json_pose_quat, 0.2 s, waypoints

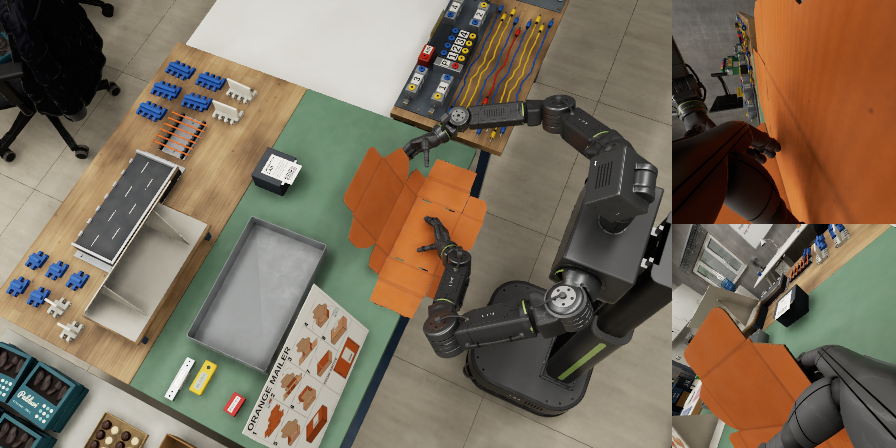R 605 -140 154, -9 99 -8, 94 5 -35, 81, tips 13 -11 103, 18 90 103, 3 90 106, -11 90 102, -24 88 86. L 491 12 8, 79 4 -61, -9 100 -5, 81, tips 9 12 102, 14 -90 104, 3 -90 105, -11 -90 102, -24 -88 86. Base. Camera 266 788 1853, 25 -34 -91, -90 -44 -8
{"right": {"position": [0.605, -0.140, 0.154], "rotation": [0.572, -0.586, -0.446, -0.361], "gripper": 0.081, "thumb": [0.013, -0.011, 0.103], "index": [0.018, 0.090, 0.103], "middle": [0.003, 0.090, 0.106], "ring": [-0.011, 0.090, 0.102], "little": [-0.024, 0.088, 0.086]}, "left": {"position": [0.491, 0.012, 0.008], "rotation": [0.440, -0.049, 0.897, -0.003], "gripper": 0.081, "thumb": [0.009, 0.012, 0.102], "index": [0.014, -0.090, 0.104], "middle": [0.003, -0.090, 0.105], "ring": [-0.011, -0.090, 0.102], "little": [-0.024, -0.088, 0.086]}, "base": [0.000, 0.000, 0.000]}

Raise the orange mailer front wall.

{"right": {"position": [0.605, -0.139, 0.153], "rotation": [0.575, -0.582, -0.448, -0.361], "thumb": [0.013, -0.010, 0.103], "index": [0.019, 0.084, 0.105], "middle": [0.003, 0.089, 0.106]}, "left": {"position": [0.491, 0.014, 0.000], "rotation": [0.435, -0.049, 0.899, -0.001], "gripper": 0.074, "thumb": [0.025, 0.007, 0.104], "index": [0.023, -0.087, 0.105], "middle": [0.003, -0.089, 0.106]}}
